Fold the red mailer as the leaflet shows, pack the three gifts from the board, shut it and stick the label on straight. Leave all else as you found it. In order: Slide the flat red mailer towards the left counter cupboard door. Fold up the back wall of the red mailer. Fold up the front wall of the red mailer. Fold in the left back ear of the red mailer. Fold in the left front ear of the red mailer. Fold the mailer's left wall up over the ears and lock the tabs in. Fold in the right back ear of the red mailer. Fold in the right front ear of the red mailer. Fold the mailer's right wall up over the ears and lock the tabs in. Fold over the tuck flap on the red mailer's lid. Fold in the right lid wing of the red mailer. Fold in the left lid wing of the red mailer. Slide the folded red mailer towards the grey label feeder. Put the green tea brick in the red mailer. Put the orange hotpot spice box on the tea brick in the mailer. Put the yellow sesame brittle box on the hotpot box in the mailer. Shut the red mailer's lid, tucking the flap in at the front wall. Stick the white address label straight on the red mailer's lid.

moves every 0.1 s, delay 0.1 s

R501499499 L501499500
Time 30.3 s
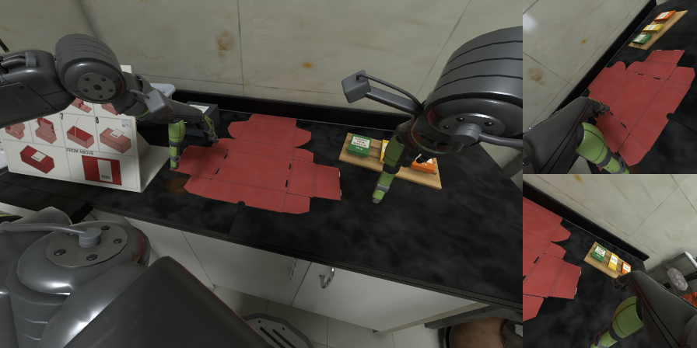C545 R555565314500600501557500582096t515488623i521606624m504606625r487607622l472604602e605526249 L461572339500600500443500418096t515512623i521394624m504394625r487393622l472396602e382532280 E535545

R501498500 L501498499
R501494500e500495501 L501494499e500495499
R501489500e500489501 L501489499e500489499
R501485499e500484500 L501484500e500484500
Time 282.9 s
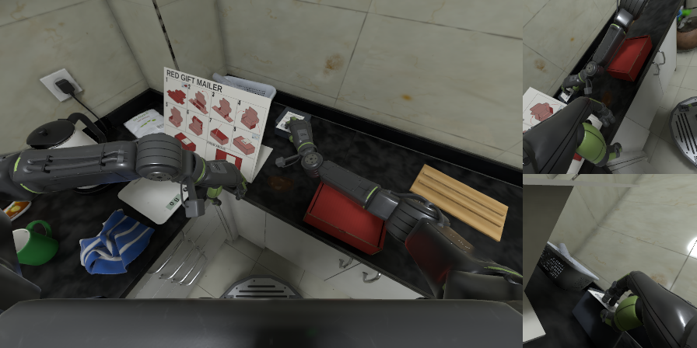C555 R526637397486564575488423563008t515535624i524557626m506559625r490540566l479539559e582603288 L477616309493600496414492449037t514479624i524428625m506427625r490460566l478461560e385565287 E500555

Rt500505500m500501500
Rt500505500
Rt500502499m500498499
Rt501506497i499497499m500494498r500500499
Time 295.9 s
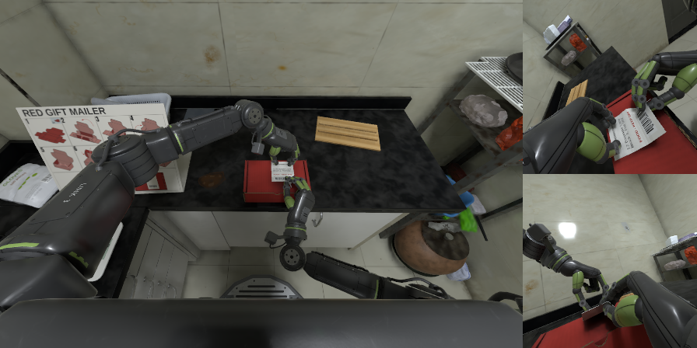C555 R518632333468523592568438539000t515545623i523553624m506554625r490543556l478542551e584623248 L516635354501600500400501492029t515475624i524431625m506431625r490459566l479461560e432578310 E500555

Rt503517492i498490496m499491496 L500512499
R500498500t501506498i499497499m499497499 L499510498
R501498500t500499500i500501500m499501500
R502498501t500496500i500503500m500503500
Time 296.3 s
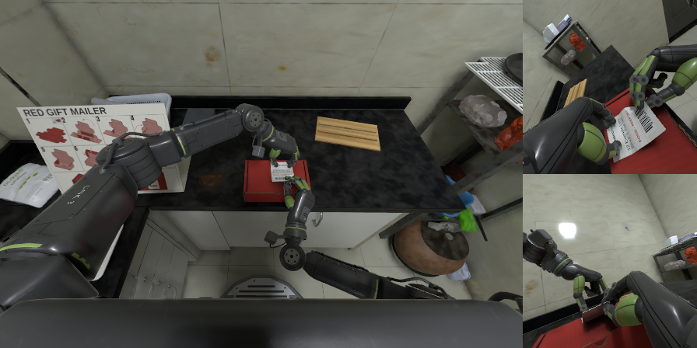C555 R519632334468523592568438539000t515545623i523553624m506554625r490542556l478542551e584623249 L517637354501600501400502492030t515476624i524431625m506431625r490459566l479461560e433579311 E500555

R502497501t500499500i500500499m500501500
R503497501t500498500i500502500m500502500 Lt499499500
R503497501t500493500i500506500m500506500r500500501l500500501
Rt500488500i500508501m500508500r500498503l500498503 Lt499498501
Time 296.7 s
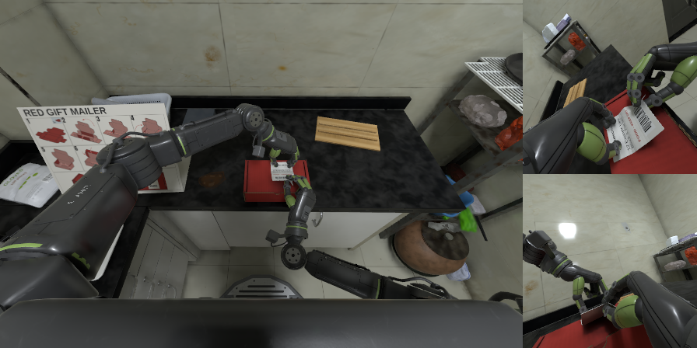C555 R520631335468523592568438539000t515541623i523555624m506557625r490542557l478542551e585622249 L517637354501600501400501492030t516476624i524431625m506431625r490459566l479461560e433579311 E500555

R502498501t500487501i500507501r500498506l500499503
Rt501487501i501504501l501498505 L498510498
Rt501490501l500500503
Rt501492501i500502500r500500502l500500503 Lt499498500
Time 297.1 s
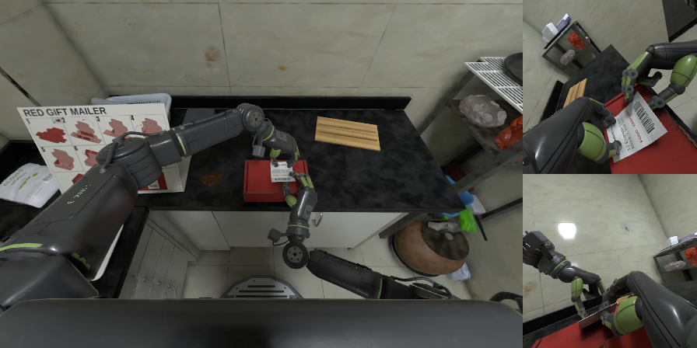C555 R520631335468523592568438539020t514529623i524563625m506564625r490540562l478540556e586622249 L517636355501600501400501492029t515476625i524431625m506432625r490459566l479461560e433579311 E500555

Ri500501500r500500502l500500502
Rt502496501r500500502 Lt499497499
Rt503497501r500500502
R500499499l501500501
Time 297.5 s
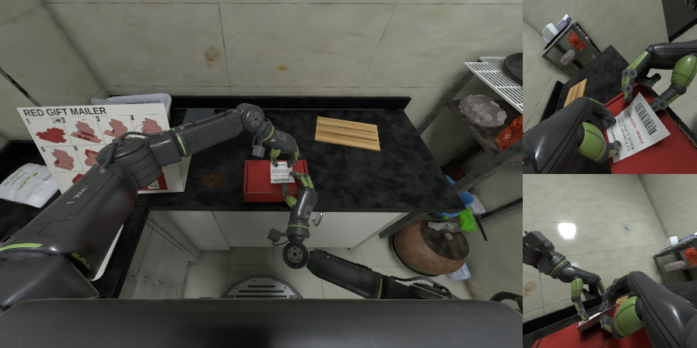C555 R520631335468523592568438539023t514526624i524564625m506564625r490540565l478540558e586622249 L517636355501600501400501492030t515476625i524431625m506432625r490459566l479461560e433579311 E500555

R502499496t503498502 Lm500499501
R503500494l500499501
R504500492t503501501 Lt499496500
R506499489t502503500e508496496
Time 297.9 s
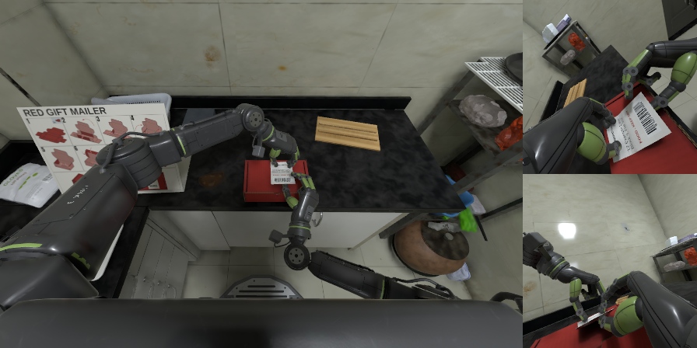C555 R522631333468523592568438539026t515523626i524564625m506564625r490540566l479539559e587621248 L517636354501600501400501492030t515476624i524431626m507431625r490459566l479461560e433579310 E500555

R509498485t502505499 Lm499499502
R512498482500500500500t501506499
R512500484t499503499 Lt498497499
R517496487 L498511499
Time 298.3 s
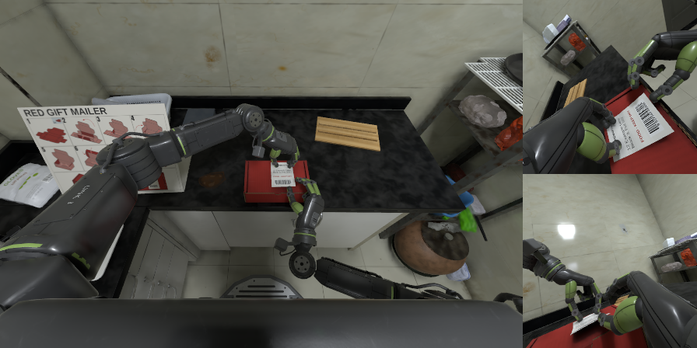C555 R526631328468522592568438539022t517527625i524564625m506564625r490540566l478539560e592619245 L517637355502600501400502492029t515475625i524431626m506432625r490459566l479461560e433579311 E500555

R525489489
R531484490
R533482490e532476493
R526486493 Lt498495500m501498502
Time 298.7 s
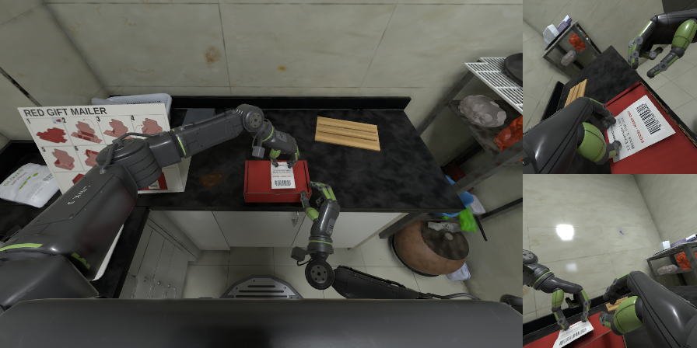C555 R537626322468523592568438539021t516528625i524564625m506564625r490540566l478539560e604611240 L517637354502600501400502492029t515476624i524431626m506432625r490459566l479461560e433579311 E500555

R512494497
hold
Lm501497501
Lt498495499
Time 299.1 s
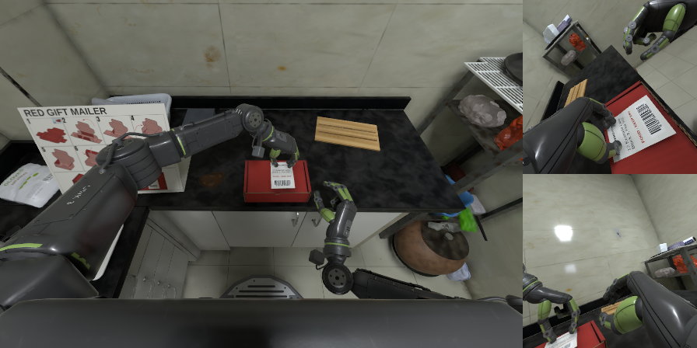C555 R542623321468523592568438539021t515528625i524564625m506564625r490540566l478539560e607609240 L517636355502600501400502492029t516476625i524431626m506432625r490459566l479461560e433579311 E500555

R499499501
Lt497495499
L498508495499500500500
L497506492
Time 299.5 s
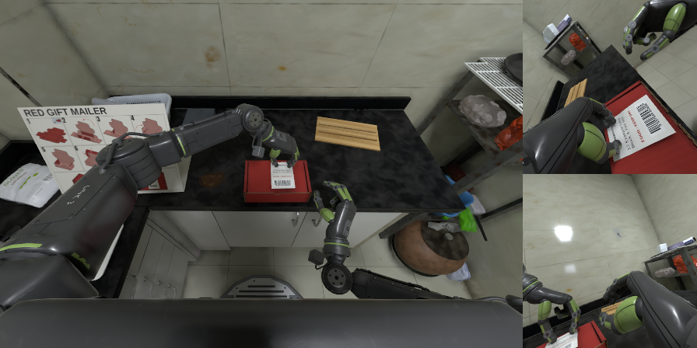C555 R542623321468523592568438539021t515528625i524564625m506564625r490540566l478539560e607609240 L517637354502600501400502491028t514474624i524431626m507431625r490459566l479461560e432579310 E500555

L498505489
L498505486t500498499
L498505483t501500500m500498502
L498505482t502502500
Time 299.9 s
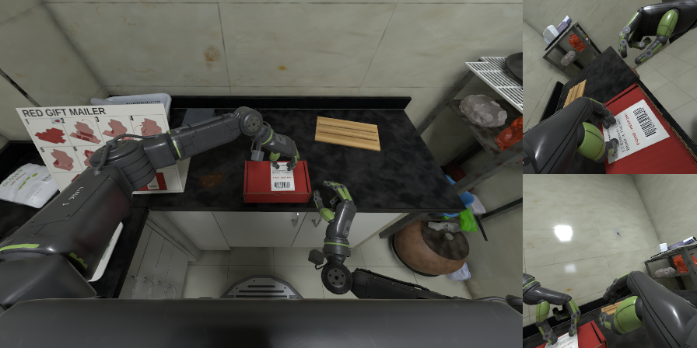C555 R542623321468523592568438539021t515528625i524564625m506564625r490540566l478539560e607609239 L516637349503600501400503491024t512470623i524431626m506431625r490459566l479461560e429579309 E500555

L498504484t502503501
L498504485t502504501m500498501e494499499
L498504490t502504501
L498504494
